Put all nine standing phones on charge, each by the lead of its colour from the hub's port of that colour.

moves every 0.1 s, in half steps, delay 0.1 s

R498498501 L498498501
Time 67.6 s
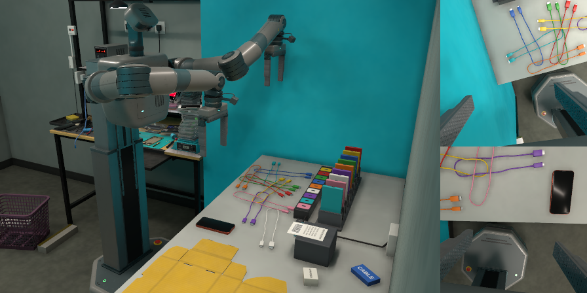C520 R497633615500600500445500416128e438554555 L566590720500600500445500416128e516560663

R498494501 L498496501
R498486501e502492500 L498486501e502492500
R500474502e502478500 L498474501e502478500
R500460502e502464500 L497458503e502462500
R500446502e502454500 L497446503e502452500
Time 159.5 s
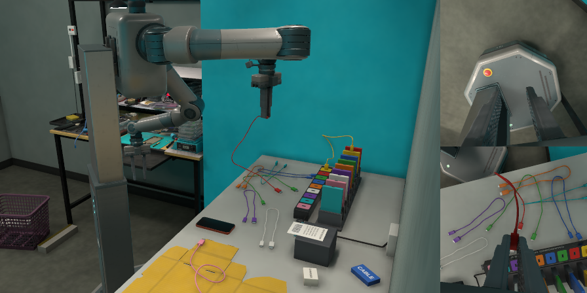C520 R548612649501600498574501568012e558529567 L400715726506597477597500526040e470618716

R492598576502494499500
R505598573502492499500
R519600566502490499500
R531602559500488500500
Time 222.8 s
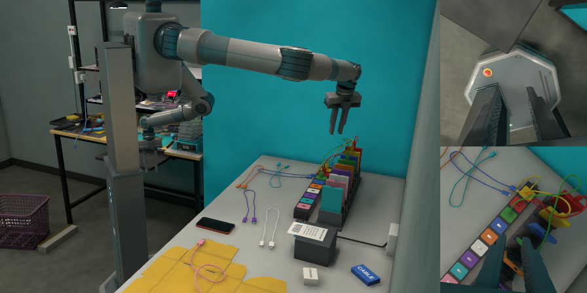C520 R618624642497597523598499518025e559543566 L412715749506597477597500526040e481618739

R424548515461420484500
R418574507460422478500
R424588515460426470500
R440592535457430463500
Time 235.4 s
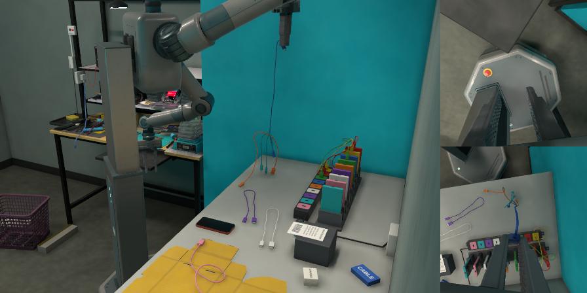C520 R569542676500600500568500573016e558484592 L411715749506597477597500526040e481618739

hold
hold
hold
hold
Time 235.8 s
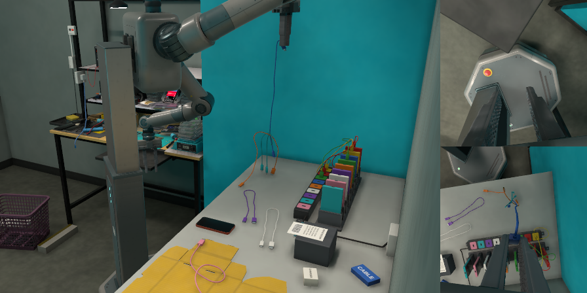C520 R569542676500600500568500573016e558484592 L411715749506597477597500526040e481618739

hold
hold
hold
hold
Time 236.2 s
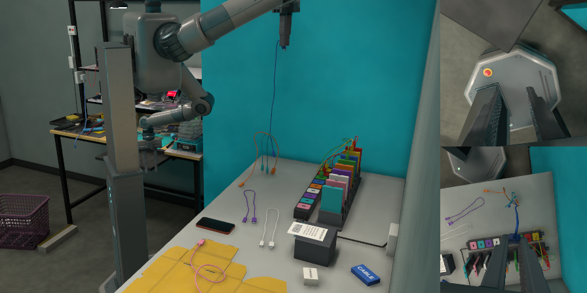C520 R569542676500600500568500573016e558484592 L411715749506597477597500526040e481618739

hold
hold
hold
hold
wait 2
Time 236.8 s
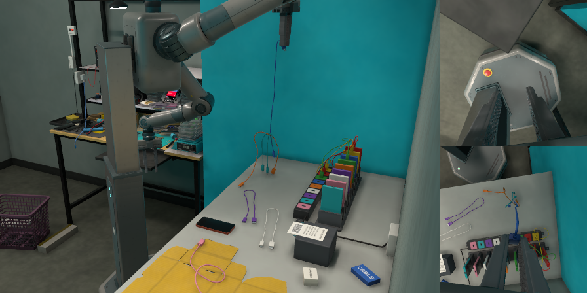C520 R569542676500600500568500573016e558484592 L411715749506597477597500526040e481618739

R511488488
R525476473
R536462461501504502500
R541454456503508503500e490498471
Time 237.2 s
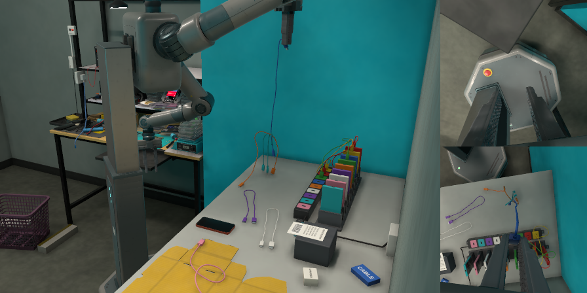C520 R572540674499600501568500573016e558485591 L411715749506597477597500526040e481618739

R539448456507516506500e489498469
R537444457512524509500e488498466
R533440458516530512500e488502464
R530438462519532515500e487506460
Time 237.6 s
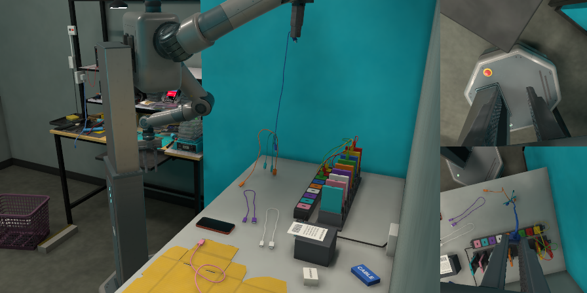C520 R579532667495600506575500566016e556484585 L411715749506597477597500526040e481618739

R529434466524532518500e488510462
R528434470528528519500e490512463
R525436473529522517500
R519444480527516515500
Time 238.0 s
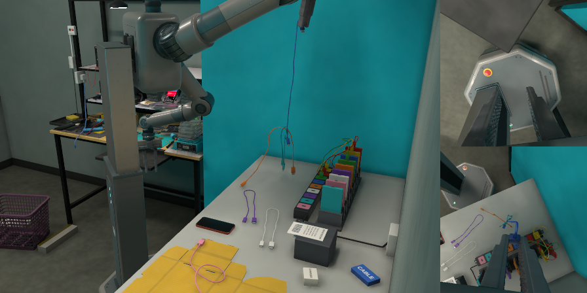C520 R584521661487597522586500551016e553486578 L411715749506597477597500526040e481618739

R511464488518510510500
R503480495
hold
R495496503
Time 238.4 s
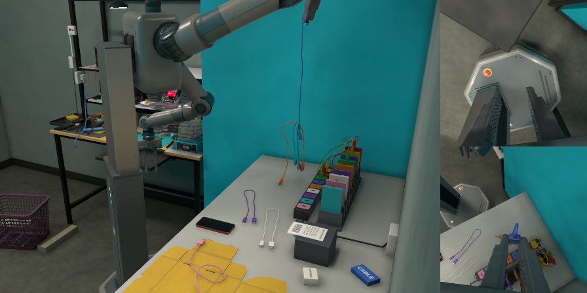C520 R587515658483593532589500546016e552488574 L411715749506597477597500526040e481618739

hold
hold
hold
R496498501502500500500
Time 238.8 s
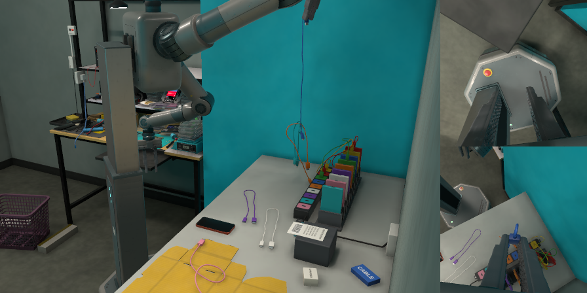C520 R587515658483593532589500546016e552488574 L411715749506597477597500526040e481618739

hold
hold
hold
R496496501
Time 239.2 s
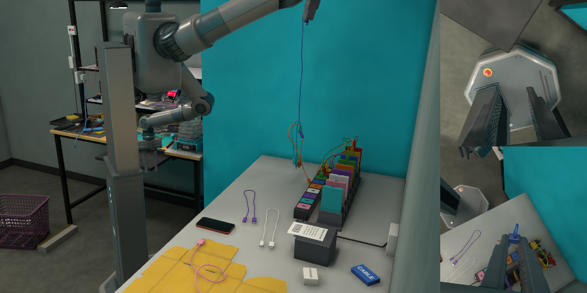C520 R587516658483593533589500546016e552488574 L411715749506597477597500526040e481618739

hold
hold
hold
hold
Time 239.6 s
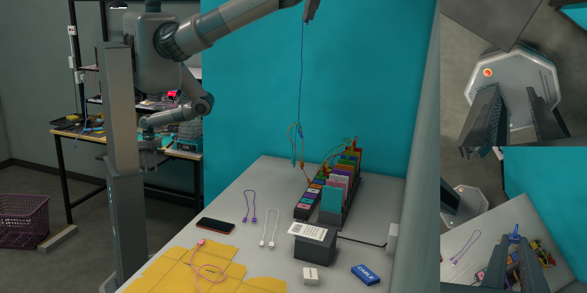C520 R587515658483593533589500546016e552488574 L411715749506597477597500526040e481618739

hold
hold
hold
hold
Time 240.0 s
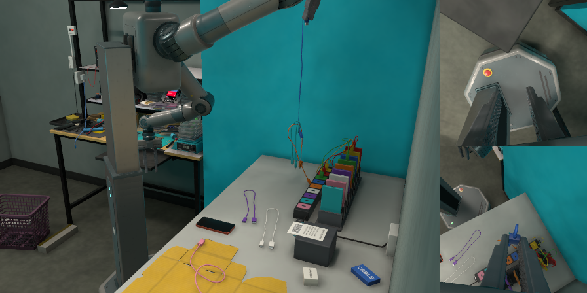C520 R587515658483593533589500546016e552488574 L411715749506597477597500526040e481618739

hold
hold
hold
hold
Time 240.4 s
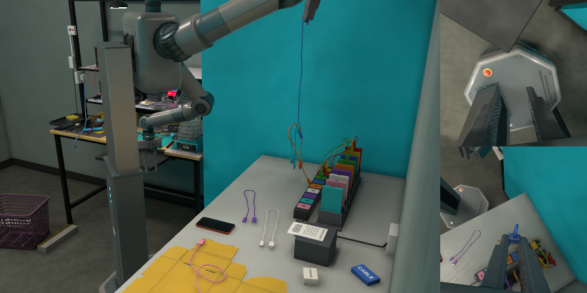C520 R587515658483593533589500546016e552488574 L411715749506597477597500526040e481618739

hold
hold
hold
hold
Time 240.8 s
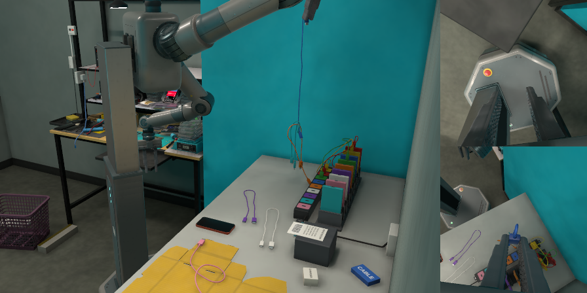C520 R587515658483593533589500546016e552488574 L411715749506597477597500526040e481618739

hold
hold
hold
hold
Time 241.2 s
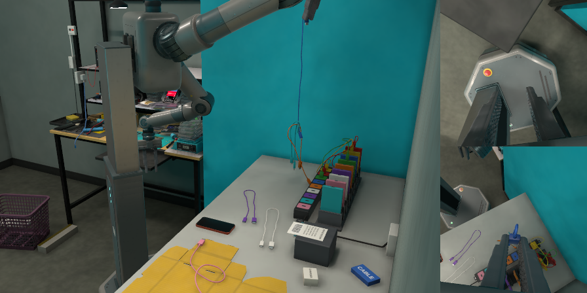C520 R587515658483593533589500546016e552488574 L411715749506597477597500526040e481618739

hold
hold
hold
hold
